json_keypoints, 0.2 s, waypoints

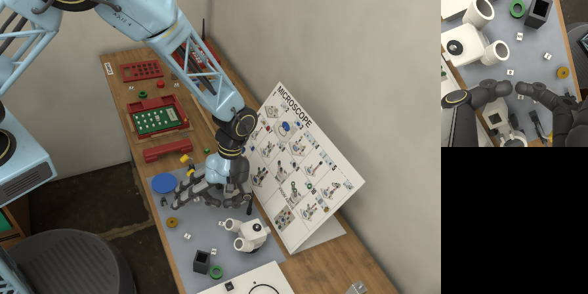R 460 -429 97, -20 -11 -97, -68 73 6, 3, tips 0 -15 158, 30 124 157, 0 11 161, -30 124 157. Base. Camera 21 -802 933, 51 46 -72, 70 -71 5
{"arm": {"points": [484.1, -415.5, 214.2, 468.0, -437.1, 96.6, 452.3, -420.3, 98.0], "thumb": [0.0, -15.2, 158.2], "index": [30.3, 124.4, 156.9], "middle": [0.0, 11.1, 160.6], "ring": [-30.3, 124.4, 156.6]}, "base": [0.0, 0.0, 0.000]}

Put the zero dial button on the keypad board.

{"arm": {"points": [478.7, -427.5, 186.0, 473.0, -448.7, 66.5, 447.5, -420.2, 68.8], "thumb": [0.0, -21.6, 158.2], "index": [30.3, 124.7, 156.6], "middle": [0.0, 19.1, 160.2], "ring": [-30.3, 124.3, 157.3]}}
